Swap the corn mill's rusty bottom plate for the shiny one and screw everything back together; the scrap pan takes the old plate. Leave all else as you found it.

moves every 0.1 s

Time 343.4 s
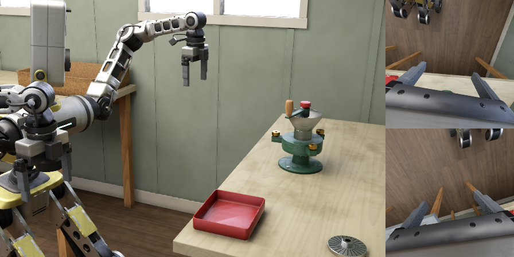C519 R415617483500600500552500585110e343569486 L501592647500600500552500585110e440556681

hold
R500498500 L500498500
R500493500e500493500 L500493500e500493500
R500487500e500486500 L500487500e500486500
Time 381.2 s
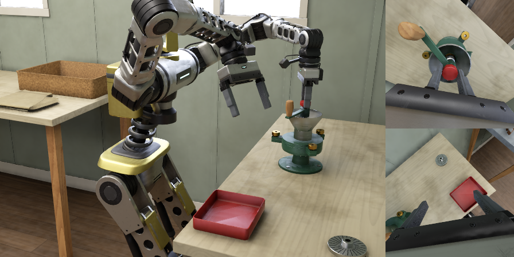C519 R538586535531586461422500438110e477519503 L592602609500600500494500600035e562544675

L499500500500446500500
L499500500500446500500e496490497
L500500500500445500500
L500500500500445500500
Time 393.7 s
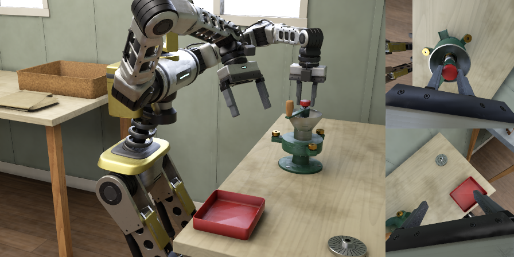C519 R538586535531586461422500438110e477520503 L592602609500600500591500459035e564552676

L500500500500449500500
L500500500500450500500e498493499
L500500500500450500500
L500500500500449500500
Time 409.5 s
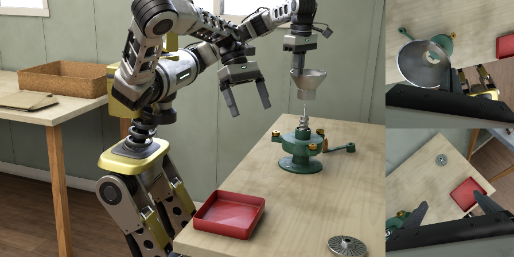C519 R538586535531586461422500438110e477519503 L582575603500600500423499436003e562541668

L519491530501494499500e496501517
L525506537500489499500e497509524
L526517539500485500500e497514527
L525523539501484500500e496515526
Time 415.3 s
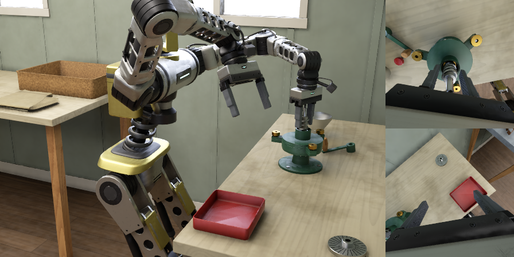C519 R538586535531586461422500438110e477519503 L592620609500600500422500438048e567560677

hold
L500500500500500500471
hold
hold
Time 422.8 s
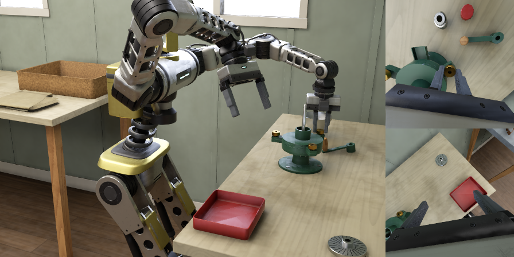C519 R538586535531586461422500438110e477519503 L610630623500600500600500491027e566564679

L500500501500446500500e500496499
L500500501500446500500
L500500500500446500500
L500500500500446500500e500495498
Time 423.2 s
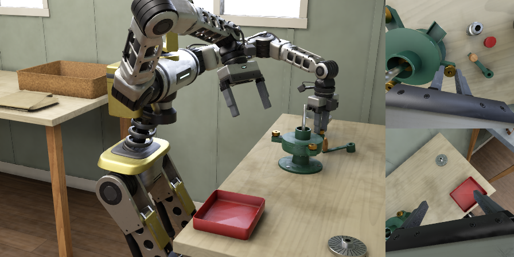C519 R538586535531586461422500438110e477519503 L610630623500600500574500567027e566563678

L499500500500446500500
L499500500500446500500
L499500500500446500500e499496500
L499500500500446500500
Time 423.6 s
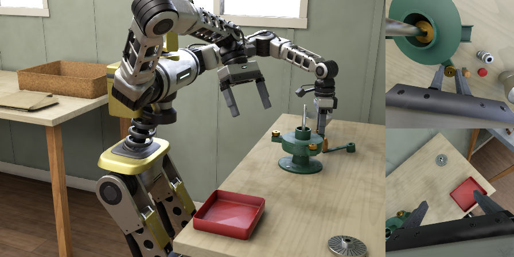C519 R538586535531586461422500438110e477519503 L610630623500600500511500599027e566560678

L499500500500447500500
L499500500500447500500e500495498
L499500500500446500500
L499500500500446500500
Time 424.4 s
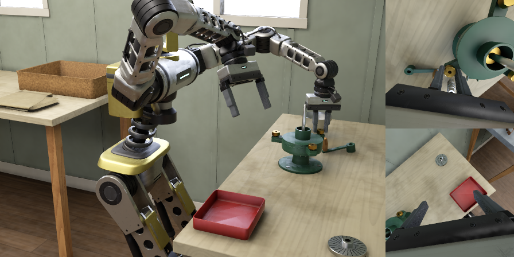C519 R538586535531586461422500438110e477519503 L610630623500600500400500493027e566557677

L500500500500469500500
hold
hold
L500500500500500500500
hold
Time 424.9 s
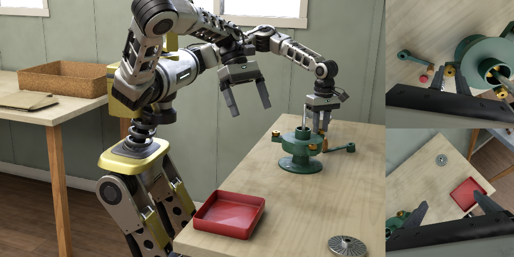C519 R538586535531586461422500438110e477519503 L610630623500600500406500466027e566556676

L500500500500500500510
hold
hold
hold
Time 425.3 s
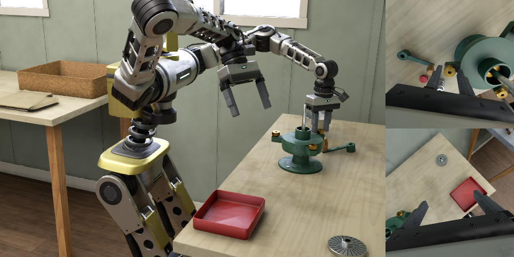C519 R538586535531586461422500438110e477519503 L610630623500600500406500466037e566556676

L500500500500504500500
L500500500500523500500
L500500500500544500500e500502501
L500500500500553500500
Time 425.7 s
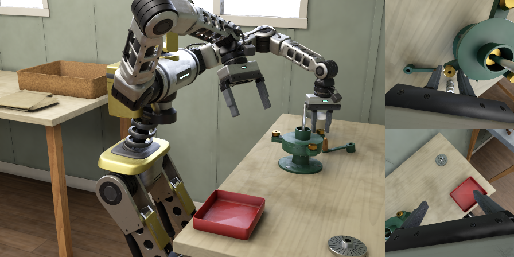C519 R538586535531586461422500438110e477519503 L610630623500600500401500511037e566557677

L500500499500554500500
L500501500500554500500
L500500500500555500500e500502501
L500500500500555500500
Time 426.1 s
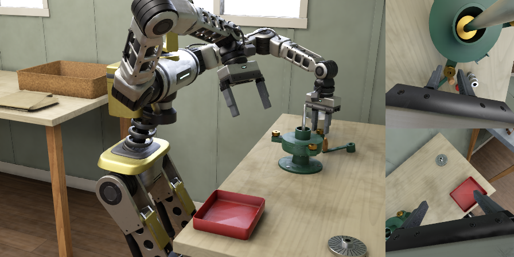C519 R538586535531586461422500438110e477519503 L610630623500600500433500574037e566559678

L500500500500555500500
L500501501501555500500
L500500500500555500500e500502501
L500500499500554501500
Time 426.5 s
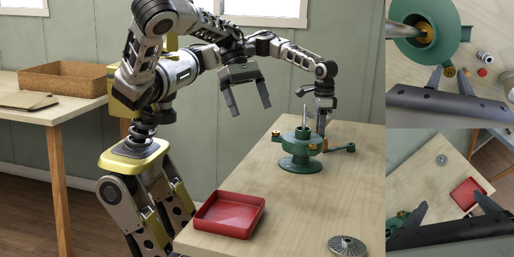C519 R538586535531586461422500438110e477519503 L610630623500600500521500598037e566561678

L500499500500554500500
L500500500500555500500e500502501
L500500500500555500500
L500500500500555500500
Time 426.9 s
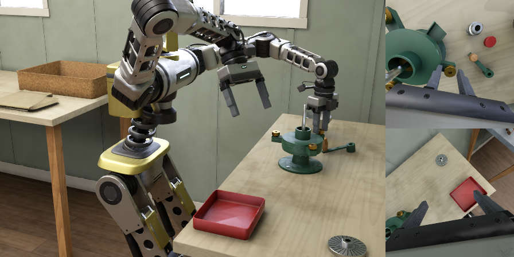C519 R538586535531586461422500438110e477519503 L610630623500600500587500550037e566562679

L500501501500555500500e500503501
L500500500500554500500
L500499499500554500500
L500500500500555500500e500501500
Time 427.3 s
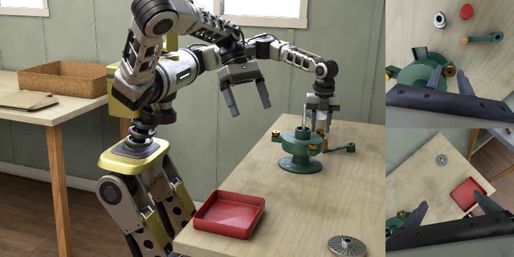C519 R538586535531586461422500438110e477519503 L610630623500600500598500479037e566564679

L500501500500551500500
L500500500500532500500
L500500500
hold
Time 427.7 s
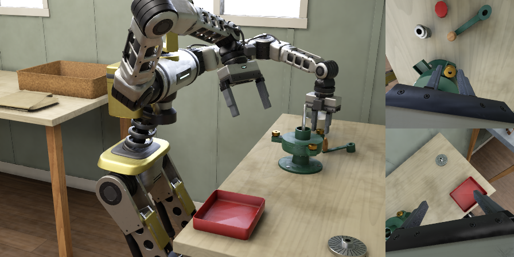C519 R538586535531586461422500438110e477520503 L610630623499600500576501435037e566564679

L500500500500500499477
hold
hold
hold
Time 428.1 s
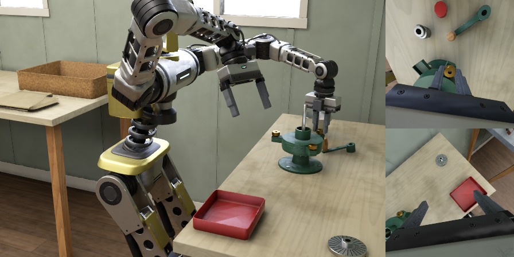C519 R538586535531586461422500438110e477520503 L610630623500600500576500435027e566564679

L500500500500496500500
L500500500500476500500
L500500500500456500500e500497499
L500500500500447500500
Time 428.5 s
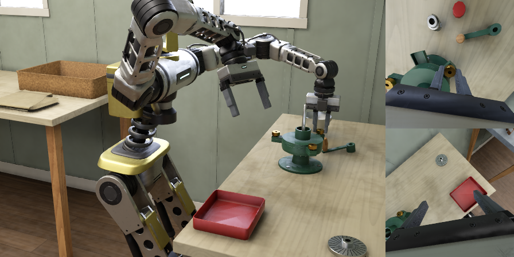C519 R538586535531586461422500438110e477519503 L610630623500600500597500475027e566564679

L500500500500446500500e500495498
L500500501500445500500
L500500501500445500500
L500500500500445500500e499496500
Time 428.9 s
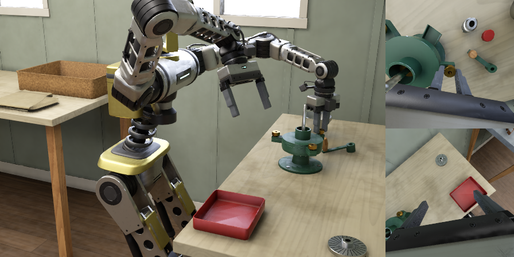C519 R538586535531586461422500438110e477520503 L610630623500600500583500555027e566563678

L500500500500445500500
L499500500500445500500
L499500500500445500500e499496500
L499500500500446500500
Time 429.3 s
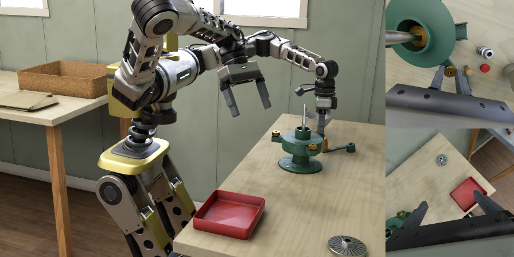C519 R538586535531586461422500438110e477519503 L610630623500600500514500599027e566561678

L499500500500446500500
L499500500500445500500e500495498
L499500500500445500500
L499500500500445500500
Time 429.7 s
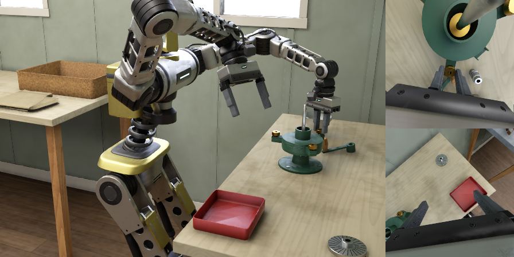C519 R538586535531586461422500438110e477519503 L610630623500600500436500577027e566559678

L499500500500445500500e499493498
L499500500500446500500
L500500500500446500500
L500500500500445500500
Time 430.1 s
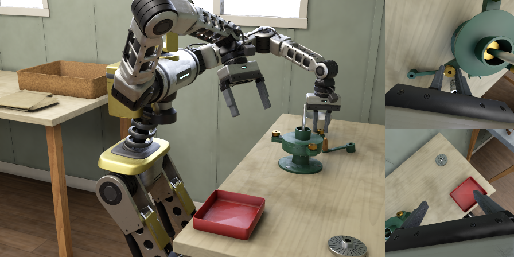C519 R538586535531586461422500438110e477519503 L610630623500600500400500504027e566557677

L500500500500449500500e499494498
L500500500500468500500
hold
hold
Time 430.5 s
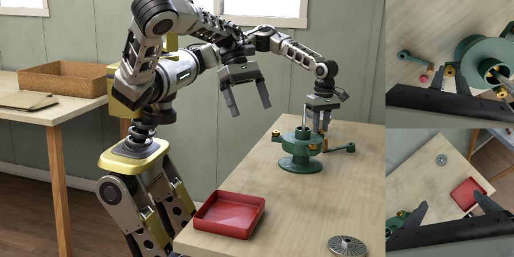C519 R538586535531586461422500438110e477519503 L610630623500600500406500466027e566556676

L500500500500500500500
hold
L500500500500500500510
hold
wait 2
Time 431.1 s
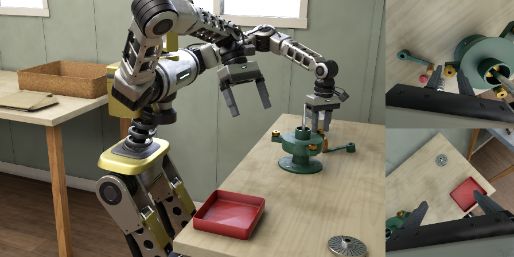C519 R538586535531586461422500438110e477519503 L610630623500600500406500466037e566556676

L500500500500504500500
L500500500500523500500
L500500500500544500500
L500500500500553500500e500503502
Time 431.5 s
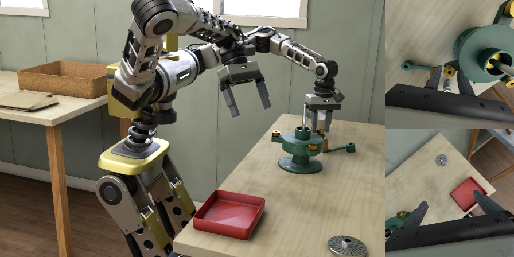C519 R538586535531586461422500438110e477519503 L610630623500600500400500500037e566557677

L500500500500554500500
L500499499500555500500
L500500500500555500500e500504502
L500500500500555500500
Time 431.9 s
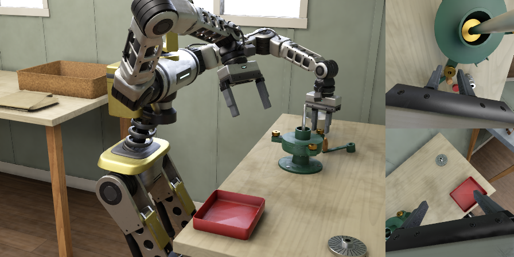C519 R538586535531586461422500438110e477519503 L610630623500600500433500574037e566559678

L500500500500555500500
L500500500500554500500e500503501
L500501500500554500500
L500500500500555500500
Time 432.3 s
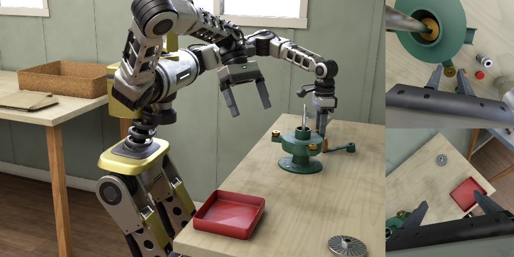C519 R538586535531586461422500438110e477520503 L610630623500600500510500599037e566561678

L500500501500555500500e501502500
L500500500500555500500
L500500499500555500500
L500500500500554500500e500503501
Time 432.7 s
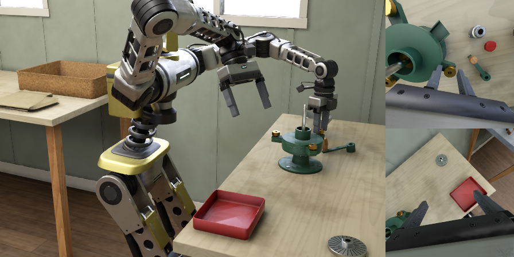C519 R538586535531586461422500438110e477519503 L610630623500600500581500558037e566563679

L500500500500554500500
L500500500500555500500e500501500
L500500500500555500500
L500500500500555500500
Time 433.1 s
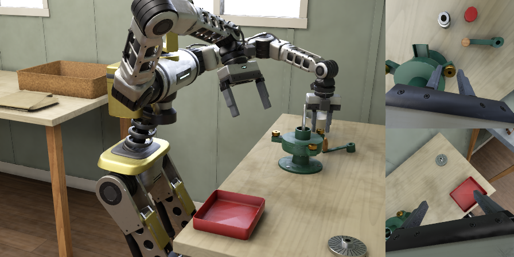C519 R538586535531586461422500438110e477520503 L610630623500600500599500489037e566564679

L500500500500551500500e500503501
L500500500500531500500
L500500500500511499500
hold
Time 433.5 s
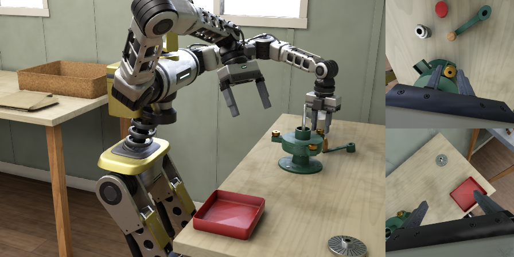C519 R538586535532586461422500438110e477519503 L610630623500600500577500436037e566564679

L500500500500499500478
hold
hold
hold
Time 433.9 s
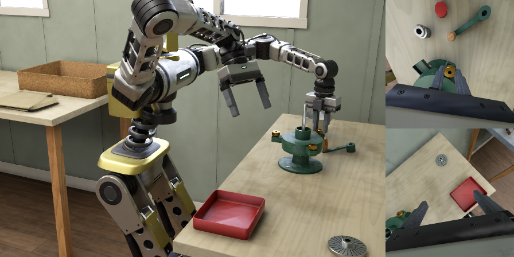C519 R538586535531586461422500438110e477519503 L610630623500600500577500436025e566565679

L500500500500496500500
L500500500500477500500
L500500500500456500500e500497499
L500500500500447500500
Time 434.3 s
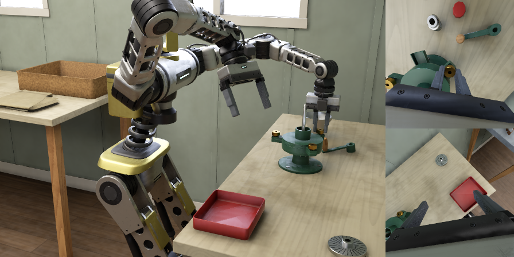C519 R538586535531586461422500438110e477519503 L610630623500600500597500476025e566564679

L500500500500446500500e500495498
L500500500500446500500
L500500500500445500500
L500500500500445500500e499496500
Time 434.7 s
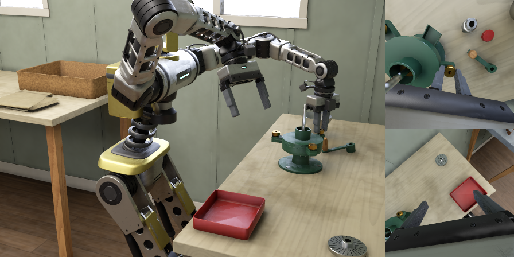C519 R538586535531586461422500438110e477519503 L610630623500600500583500555025e566563679

L500500500500445500500
L500500500500445500500
L500500500500445500500e499494499
L500500500500445500500
